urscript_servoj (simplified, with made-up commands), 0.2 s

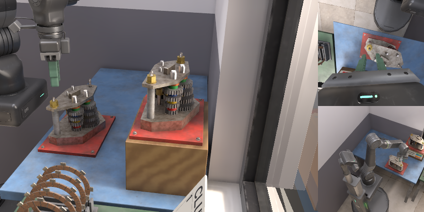R joints 29 20 100 0 60 134, 368 -249 205, 0 0 -100, -29 96 0, 28. Torso joints 472. Base. Camera 748 -1104 566, -10 90 -44, 99 12 3
servoj([0.5117, 0.3571, 1.7404, -0.0024, 1.0431, 2.3370])
rq_move(189)
set_torso([0.472])
set_base([0.000, 0.000, 0.0000])

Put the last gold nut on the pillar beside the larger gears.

servoj([0.4230, 0.3539, 1.7106, -0.0014, 1.0761, 2.1285])
rq_move(166)
set_base([0.000, 0.000, -0.0005])
